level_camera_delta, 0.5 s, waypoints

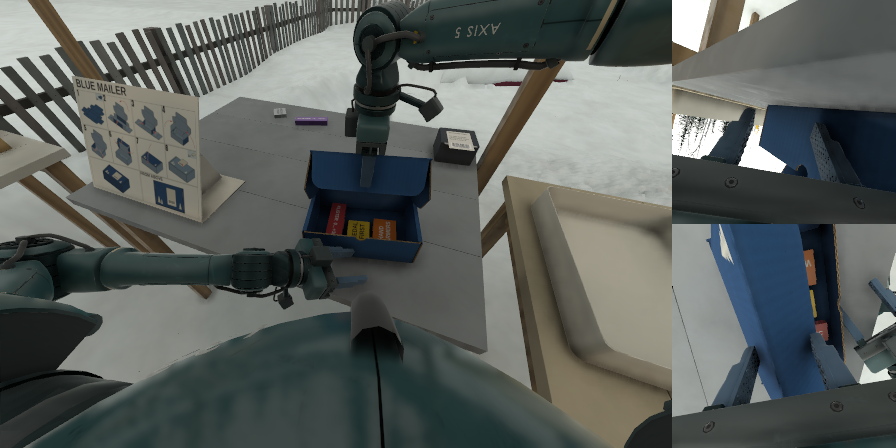R 61 266 374, 0 100 4, -13 4 -99, 55. L 38 422 248, 84 45 30, -33 0 94, 59. Base. Head 7 49. Camera 453, 0 75 66, 100 0 0

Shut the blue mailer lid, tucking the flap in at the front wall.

R497547463542501493499 L505500503501498499501 B500500500 E500500
